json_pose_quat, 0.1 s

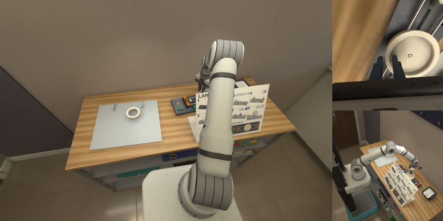R 673 -217 85, 0 0 -100, -81 -59 0, 19. Base. Head -9 52. Camera -1 138 763, 61 -9 -78, -15 -99 0
{"arm": {"position": [0.673, -0.217, 0.085], "rotation": [0.000, -0.892, 0.453, -0.001], "gripper": 0.019}, "base": [0.000, 0.000, 0.000], "head": [-0.151, 0.900]}

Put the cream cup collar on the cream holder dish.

{"arm": {"position": [0.668, -0.190, 0.103], "rotation": [0.000, -0.893, 0.449, -0.001]}, "head": [-0.154, 0.899]}
